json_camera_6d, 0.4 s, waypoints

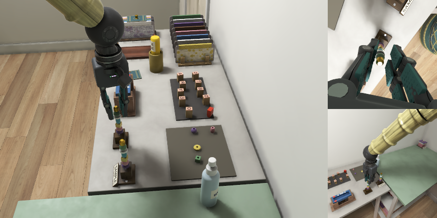R -127 -4 888, 2 78 63, -95 21 -23, 24. Base. Camera 691, -2 -78 -63
{"arm": {"position": [-0.127, -0.004, 0.888], "rotation": [0.307, 0.596, -0.742, -0.951, 0.207, -0.228], "gripper": 0.024}, "base": [0.000, 0.000, 0.000]}

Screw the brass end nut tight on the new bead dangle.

{"arm": {"position": [-0.119, -0.008, 0.893], "rotation": [0.928, 0.224, -0.297, -0.372, 0.588, -0.718], "gripper": 0.024}, "base": [0.000, 0.000, 0.000]}
